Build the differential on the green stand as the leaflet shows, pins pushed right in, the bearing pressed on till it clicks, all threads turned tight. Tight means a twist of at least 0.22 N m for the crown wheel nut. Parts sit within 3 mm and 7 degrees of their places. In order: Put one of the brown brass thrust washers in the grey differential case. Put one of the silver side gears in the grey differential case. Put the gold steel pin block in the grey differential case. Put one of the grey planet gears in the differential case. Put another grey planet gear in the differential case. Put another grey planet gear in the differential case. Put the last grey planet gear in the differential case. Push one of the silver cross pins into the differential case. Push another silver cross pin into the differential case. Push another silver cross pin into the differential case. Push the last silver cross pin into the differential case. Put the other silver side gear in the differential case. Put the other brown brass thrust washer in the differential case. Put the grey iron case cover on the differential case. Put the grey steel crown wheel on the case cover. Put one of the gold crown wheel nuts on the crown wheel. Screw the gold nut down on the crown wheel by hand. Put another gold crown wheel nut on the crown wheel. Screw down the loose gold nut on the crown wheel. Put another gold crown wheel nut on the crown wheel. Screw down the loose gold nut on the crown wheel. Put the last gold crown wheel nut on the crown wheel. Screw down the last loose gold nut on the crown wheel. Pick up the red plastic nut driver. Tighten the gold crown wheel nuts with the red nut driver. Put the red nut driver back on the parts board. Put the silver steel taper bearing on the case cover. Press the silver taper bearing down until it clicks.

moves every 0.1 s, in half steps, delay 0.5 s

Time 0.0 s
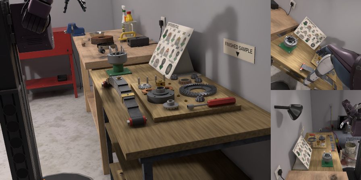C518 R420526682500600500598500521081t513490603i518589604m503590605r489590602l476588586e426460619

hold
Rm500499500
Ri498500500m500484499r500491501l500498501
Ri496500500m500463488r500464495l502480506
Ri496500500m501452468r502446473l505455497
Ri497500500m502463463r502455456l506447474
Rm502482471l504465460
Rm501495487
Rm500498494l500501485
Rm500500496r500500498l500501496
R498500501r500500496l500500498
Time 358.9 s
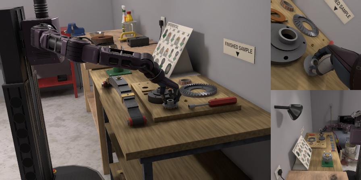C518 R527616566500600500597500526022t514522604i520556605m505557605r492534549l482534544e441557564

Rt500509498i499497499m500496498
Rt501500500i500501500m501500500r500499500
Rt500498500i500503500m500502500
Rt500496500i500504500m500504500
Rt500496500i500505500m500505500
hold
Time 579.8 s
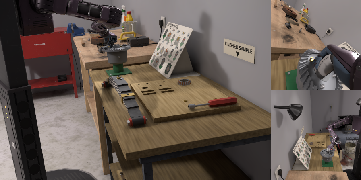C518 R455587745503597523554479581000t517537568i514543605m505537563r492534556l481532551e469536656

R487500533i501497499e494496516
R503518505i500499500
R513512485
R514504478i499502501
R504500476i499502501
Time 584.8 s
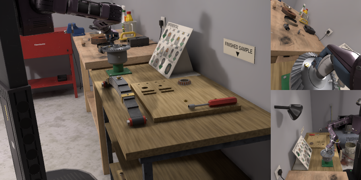C518 R459583748502597524553479582000t517537567i515537604m505537563r492534556l481532551e470532656

hold
Ri500501501
hold
hold
hold
hold
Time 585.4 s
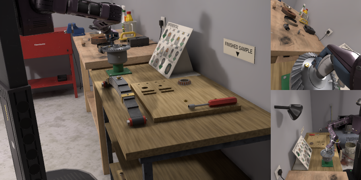C518 R459583748503597524553479582000t517537568i515539604m505537563r492534556l481532551e470532656

hold
R488500508
R480502514
R477504518498498501500
R479506517
R488514508
R499520498
R508516489
R510506484
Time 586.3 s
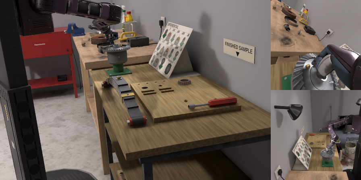C518 R456583750502597524553479582000t517537567i515539604m505537563r492534556l481532551e468533659

R505500478i499502501
R497498475
R489498477
R480498485
R473500500i501495498
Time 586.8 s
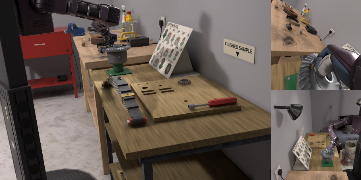C518 R456587751502597523553480582000t517537567i515539604m505537563r492534556l481532551e467535659

R471498509i501494498e494498516
R471488514i501493498
R473480517
R482478531i502490497
R492482544
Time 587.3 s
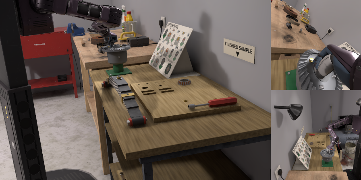C518 R455587745502597523553480582000t517537568i514545606m505537563r492534556l481532551e469536655

R491496537i501494498
R506518513i499500500
R513518489i500501500
R513508481i500502501
R507500479i500502501
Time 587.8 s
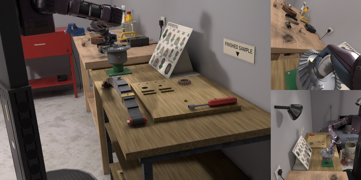C518 R455585748502597523554480582000t517537568i514541605m505537563r492534556l481532551e468534660

R499498476i500499500
R488498479e506498486
R478498486e504498494
R472500498e498500505
R470498508i501495498
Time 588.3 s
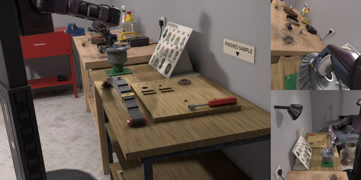C518 R456587750502597523553480582000t517537568i515542605m505537563r492534556l481532551e468536657

R471488514i501494498
R473480517i501494498
R482478533i502490497
R492480544i502490497
R490494538i501494498
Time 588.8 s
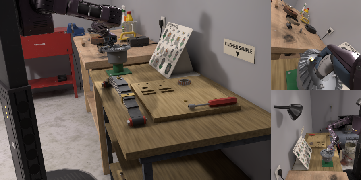C518 R455587745503597523554479582000t517537568i514544606m505537563r492534556l481532551e469536656

R502518514i500499499
R514516491
R516508481
R509500478i500501501
R500500473i500502501
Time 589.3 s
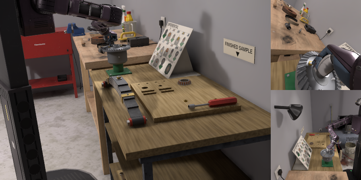C518 R455584749502597523553480582000t517537568i515539604m505537563r492534556l481532551e468534659

R486500476i500501500
R479498484i500497499e502500495
R474498497i500496499e498498505
R470496508i501494498e494500514
R471488514e494498516
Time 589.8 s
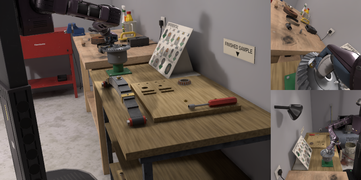C518 R457587749502597523553480582000t517537568i514541605m505537563r492534556l481532551e469536656

R473482517e496494515
R485480534e496488520
R501486544i500499500e492488526
R517506525i500501500e494500512
R515518504i500502501e497508499
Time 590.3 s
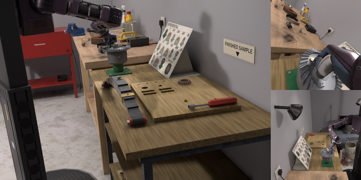C518 R455587745503597523554480582000t517537568i514543605m505537563r492534556l481532551e469536656

R514520487i500503501
R515518480i499505502
R507504479i499501500
R498498477
R488498479
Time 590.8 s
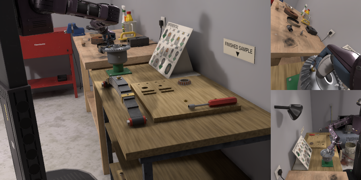C518 R454584752502597523553480583000t517537567i515537603m505537563r492534556l481532551e467534661

R480498485i500498499
R472498498i500497499
R471496509i501496499
R471488514i501495499
R473480517i501494498
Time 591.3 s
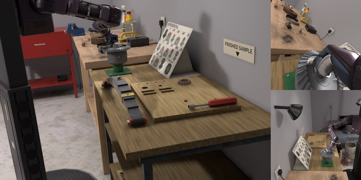C518 R457587747502597523553479582000t517537568i514545606m505537563r492534556l481532551e469536655

R482478533
R493482546i501494498e493484528
R489488541i501494498e493486523
hold
Ri500499500
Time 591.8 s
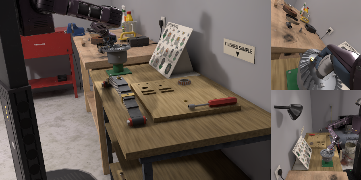C518 R455587745503598522554480581000t517537568i514545606m505537563r492534556l481532551e469536656

Ri500503501
hold
hold
R498510501
R503520496
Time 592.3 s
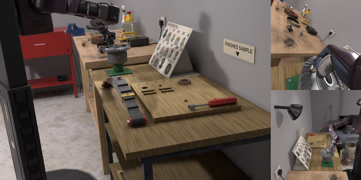C518 R454584752502597523553480583000t517537568i515537603m505537563r492534556l481532551e467534661

R508518489
R509506482
R505500478
R499500474i499502501
R487500477
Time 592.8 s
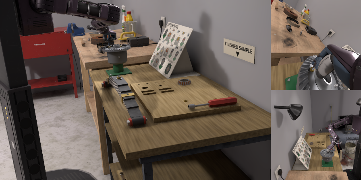C518 R455585752502597523553480582000t517537568i515538604m505537563r492534556l481532551e467534660

R477498484i499499500
R472498498i500496499
R470496508
R471488514
R473480517i501494498
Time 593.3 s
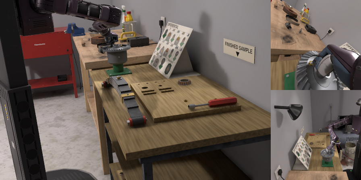C518 R457587747502597523553479582000t517537568i514543605m505537563r492534556l481532551e469536655

R482478531e497482521
R492480544i501493498
R496504533
R509518509i500499500
R515520486
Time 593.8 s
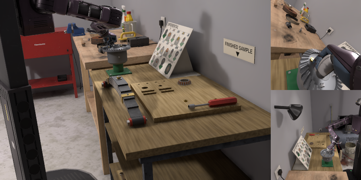C518 R455587745503598522554480581000t517537568i514545606m505537563r492534556l481532551e468536656

R516520479
R510512480i500502501
R500502478
R487498477i500498499
R477498484
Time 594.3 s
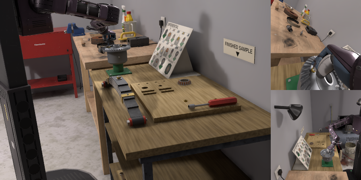C518 R454584752502597523552479583000t517537567i515538604m505537563r492534556l481532551e467534660

R472498498
R471496509
R473488513i500499500
R485482514i499503501e502484513
R504482522i500501500
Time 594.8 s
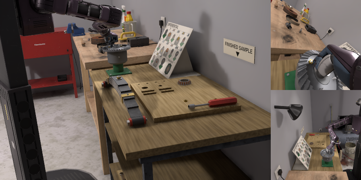C518 R456587746502597523553479582000t517537568i514544606m505537563r492534556l481532551e469536655

R519490531i500501500
R518506523
R510518506
R507516492
R509506482
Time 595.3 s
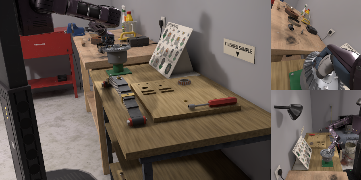C518 R452585748502597523553479582000t517537568i515539604m505537563r492534556l481532551e468535658

R505500478i499503501
R499500476i499502501
R488500479i500502501
R481500487i500499500
R475498499i501496499
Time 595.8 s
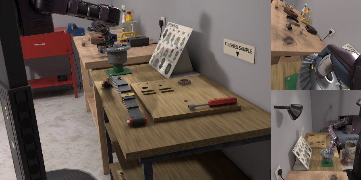C518 R456587750502597523553480582000t517537568i515541604m505537563r492534556l481532551e468536658

R470498508i501493498
R470490512i501491498e496492515
R473480513i502489497
R484480527i502486496
R501492535i502486496
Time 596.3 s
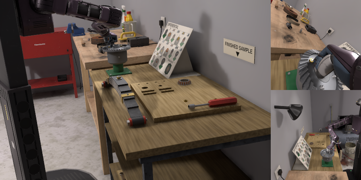C518 R455587746502597523553479582000t517537568i513549607m505537563r492534556l481532551e469537655

R517508525i501493498
R516518506i500499500
R513520489i499504502
R512516483i500502501
R507504479i500502501
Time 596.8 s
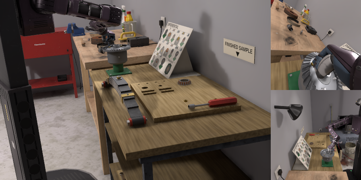C518 R452584749502597523553480582000t517537568i515540604m505537563r492534556l481532551e468535660

R499498474
R489498477i500499500
R479498484i500497499
R472498498e498498505
R470496508
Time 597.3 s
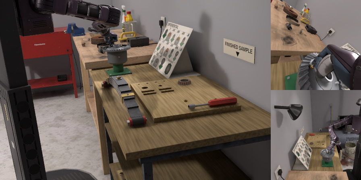C518 R456587750502597523553480582000t517537568i515541605m505537563r492534556l481532551e468536657

R471488514i501494498
R474480515i501492498
R498474519
R518474520i501493498
R520482515
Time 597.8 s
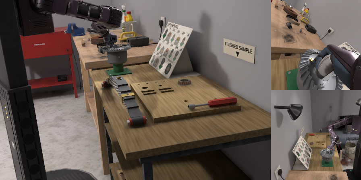C518 R455587745503597523554480582000t517537568i514545606m505537563r492534556l481532551e469536656

Ri500501500
Ri500502501
hold
R498500501i500502501
hold
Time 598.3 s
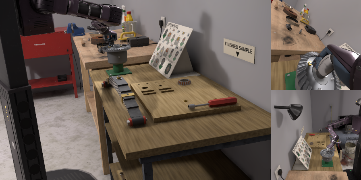C518 R457583748502597523553480582000t517537567i515537604m505537563r492534556l481532551e469533657

hold
hold
hold
hold
R488500508
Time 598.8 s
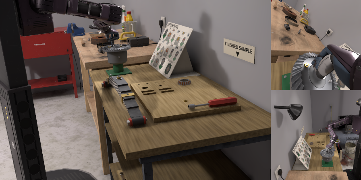C518 R459583748502597523553480582000t517537568i515540605m505537563r492534556l481532551e470533656

R481502516
R478504519
R479504517
R490512507502502499500e494506510
R499520498
R506518490
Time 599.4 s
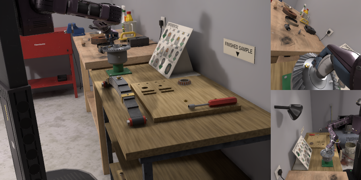C518 R457583749502597523553480582000t517537568i515540605m505537563r492534556l481532551e469534658

R510508484
R506500480
R498498477
R486498480i500498499
R478500486
